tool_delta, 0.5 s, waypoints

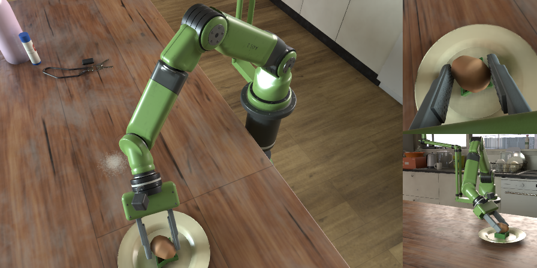R -79 667 243, 24 63 -74, -95 -1 -31, 49. Camera 1598, 0 76 65, 100 0 0

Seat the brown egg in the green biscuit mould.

R496500503500500500495
